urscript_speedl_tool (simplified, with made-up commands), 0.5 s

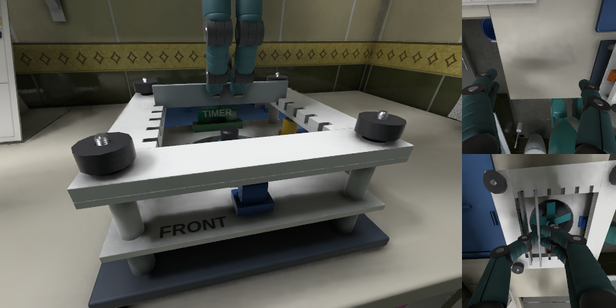R -6 35 215, -1 100 1, 21 1 -98, 0, tips 0 -9 146, 12 8 147, -12 8 146. L -306 -11 162, 0 100 0, 99 0 14, 126, tips 0 75 145, 12 -74 147, -12 -74 147. Base. Head -8 29. Camera 892, 0 49 87, 100 0 0

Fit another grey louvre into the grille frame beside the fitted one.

right: speedl(in_tool([-0.001, 0.002, -0.001, 0.00, 0.00, 0.00]), a=5)
right: rq_move(241)
right: set_thumb([0.000, -0.013, 0.003])
right: set_index([0.000, 0.012, 0.002])
right: set_middle([0.000, 0.013, 0.003])
left: speedl(in_tool([0.000, 0.000, 0.000, 0.00, 0.00, 0.00]), a=5)
left: rq_move(0)
left: set_thumb([0.000, 0.000, 0.000])
left: set_index([0.000, 0.000, 0.000])
left: set_middle([0.000, 0.000, 0.000])
set_base([0.000, 0.000, 0.000])
set_head([0.00, 0.00])
